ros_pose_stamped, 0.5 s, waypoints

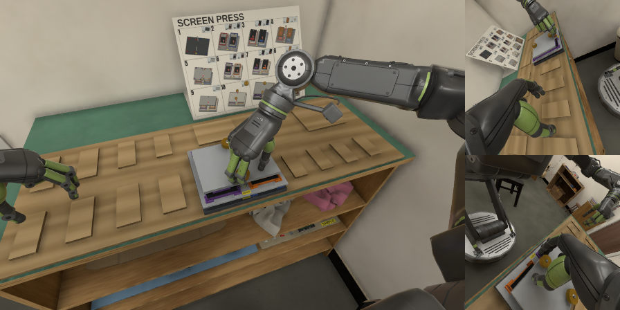R 387 -170 76, 0 0 -100, -35 94 0, 47, tips 15 18 124, 24 76 125, 7 83 126, -10 40 66, -21 40 59. L 419 222 106, 0 0 -100, -35 93 0, 70, tips 15 -5 125, 24 -89 125, 6 -90 125, -10 -40 66, -22 -39 59. Base. Head -19 46. Camera 97 -26 465, 66 -23 -72, -32 -95 0
right_pose: {position: {x: 0.3875, y: -0.1697, z: 0.0764}, orientation: {x: -0.177, y: 0.984, z: 0.001, w: 0.002}}
right_gripper: {position: 0.0470}
right_thumb: {thumb_x: 0.0149, thumb_y: 0.0175, thumb_z: 0.1242}
right_index: {index_x: 0.0239, index_y: 0.0765, index_z: 0.1254}
right_middle: {middle_x: 0.0072, middle_y: 0.0827, middle_z: 0.1264}
right_ring: {ring_x: -0.0095, ring_y: 0.0399, ring_z: 0.0660}
right_little: {little_x: -0.0210, little_y: 0.0395, little_z: 0.0591}
left_pose: {position: {x: 0.4195, y: 0.2219, z: 0.1062}, orientation: {x: 0.180, y: -0.984, z: -0.001, w: 0.002}}
left_gripper: {position: 0.0697}
left_thumb: {thumb_x: 0.0152, thumb_y: -0.0046, thumb_z: 0.1246}
left_index: {index_x: 0.0239, index_y: -0.0890, index_z: 0.1254}
left_middle: {middle_x: 0.0065, middle_y: -0.0896, middle_z: 0.1250}
left_ring: {ring_x: -0.0098, ring_y: -0.0400, ring_z: 0.0658}
left_little: {little_x: -0.0215, little_y: -0.0392, little_z: 0.0593}
base: {forward: 0.0000, left: 0.0000, turn_left: 0.000}
head: {pan: -0.330, tilt: 0.801}

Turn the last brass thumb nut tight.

right_pose: {position: {x: 0.4278, y: -0.1689, z: 0.0761}, orientation: {x: -0.176, y: 0.984, z: 0.001, w: 0.002}}
right_gripper: {position: 0.0433}
right_thumb: {thumb_x: 0.0149, thumb_y: 0.0174, thumb_z: 0.1242}
right_index: {index_x: 0.0236, index_y: 0.0756, index_z: 0.1252}
right_middle: {middle_x: 0.0061, middle_y: 0.0770, middle_z: 0.1254}
right_ring: {ring_x: -0.0096, ring_y: 0.0399, ring_z: 0.0660}
right_little: {little_x: -0.0208, little_y: 0.0396, little_z: 0.0591}
left_pose: {position: {x: 0.4197, y: 0.2221, z: 0.1061}, orientation: {x: 0.180, y: -0.984, z: -0.001, w: 0.002}}
left_thumb: {thumb_x: 0.0154, thumb_y: -0.0049, thumb_z: 0.1243}
left_index: {index_x: 0.0239, index_y: -0.0893, index_z: 0.1254}
left_middle: {middle_x: 0.0065, middle_y: -0.0899, middle_z: 0.1249}
left_ring: {ring_x: -0.0098, ring_y: -0.0401, ring_z: 0.0654}
left_little: {little_x: -0.0214, little_y: -0.0392, little_z: 0.0593}
base: {forward: -0.0001, left: -0.0002, turn_left: -0.001}
